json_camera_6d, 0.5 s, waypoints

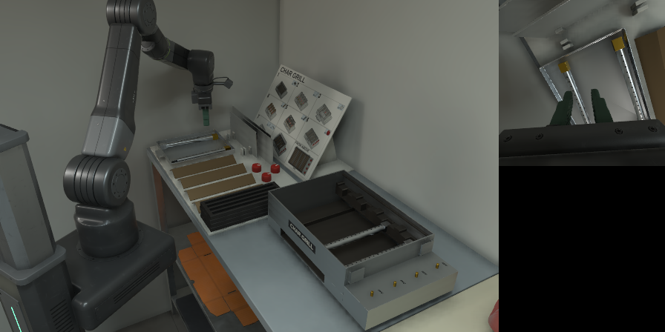R -157 -168 1606, 0 79 61, 12 60 -79, 28. Base. Camera 1603, -2 -87 -48
{"arm": {"position": [-0.157, -0.168, 1.606], "rotation": [0.993, -0.074, 0.093, 0.119, 0.603, -0.789], "gripper": 0.028}, "base": [0.000, 0.000, 0.000]}

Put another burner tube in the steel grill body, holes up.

{"arm": {"position": [-0.176, -0.167, 1.639], "rotation": [0.927, -0.195, 0.320, 0.373, 0.574, -0.729], "gripper": 0.028}, "base": [0.000, 0.000, 0.000]}
